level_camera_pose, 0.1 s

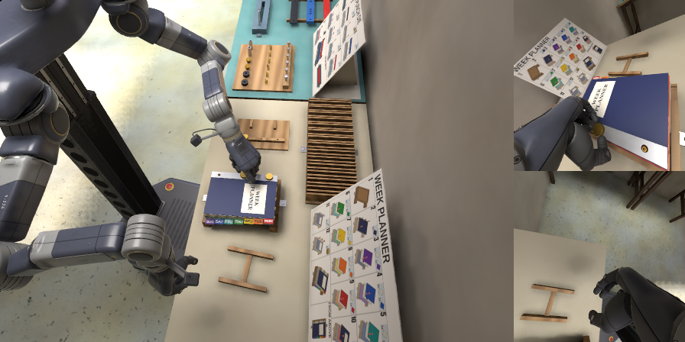R -196 770 227, 34 82 46, -48 57 -66, 29, tips 14 25 124, 23 68 126, 7 69 125, -10 40 66, -22 39 59. L -80 868 550, 0 100 -1, -64 0 77, 14, tips 18 -27 106, 18 -67 108, 7 -44 74, -10 -40 66, -22 -40 59. Base. Camera 956, -4 84 55, 100 5 0
R451692307534582546452557434029t500500500i500500500m500500500r500500500l500500500 L480717388500600499436500577014t500500500i500500500m500500500r500500500l500500500 B500500500

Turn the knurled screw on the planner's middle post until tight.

R451693307534582546452557434029r500500499 L480717388500600500409500541009t500495500i500505500m500500499l501500500
